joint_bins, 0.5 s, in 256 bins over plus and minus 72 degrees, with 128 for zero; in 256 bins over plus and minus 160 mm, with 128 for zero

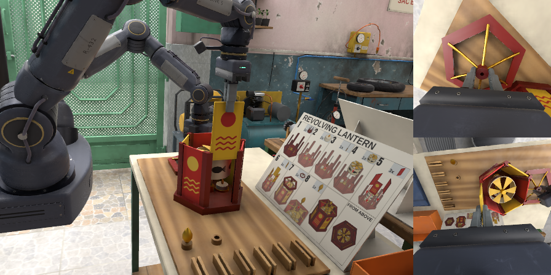R joints -1 32 21 77 -30 81 26, 517 -160 1075, 0 0 -100, 0 100 0, 3. L joints 10 58 23 81 -50 56 -110, 552 151 827, 0 0 -100, 54 -84 0, 29. Torso joints 523. Base. Camera 181 -894 1251, 34 89 -31, 94 -34 7

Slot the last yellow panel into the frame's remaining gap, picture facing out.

134 139 125 144 120 102 134 1 128 128 128 128 128 128 128 0 128 128 128 128
